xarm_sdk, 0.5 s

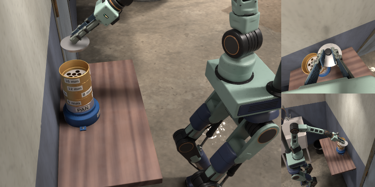R 605 -147 1150, 73 -18 -66, -24 -97 0, 26. Camera 628 863 1748, -18 -72 -67, -97 25 0
arm.set_servo_cartesian([605.5, -147.4, 1150.2, 179.6, -49.0, -13.6])
arm.set_gripper_position(163)

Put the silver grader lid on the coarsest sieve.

arm.set_servo_cartesian([624.1, -51.6, 1143.6, 180.0, -49.1, -11.2])
arm.set_gripper_position(0)
